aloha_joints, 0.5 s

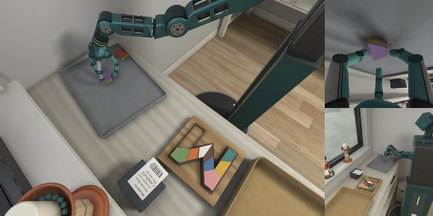R joints -36 58 40 2 -64 -141, 554 427 41, -25 36 -90, -97 -12 22, 60, tips 0 -38 152, 33 19 153, -33 19 153. Torso joints 581. Base. Camera 48 712 677, 26 -40 -88, -84 -55 0
[-0.627, 1.008, 0.704, 0.034, -1.123, -2.461, 0.40, 0.000, -0.038, 0.152, 0.033, 0.019, 0.153, -0.033, 0.019, 0.153, 0.581, 0.000, 0.000, 0.000]

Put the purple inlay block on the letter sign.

[-0.628, 1.008, 0.685, 0.033, -1.102, -2.459, 0.38, 0.000, -0.034, 0.152, 0.030, 0.017, 0.153, -0.033, 0.019, 0.153, 0.581, 0.000, 0.000, 0.000]
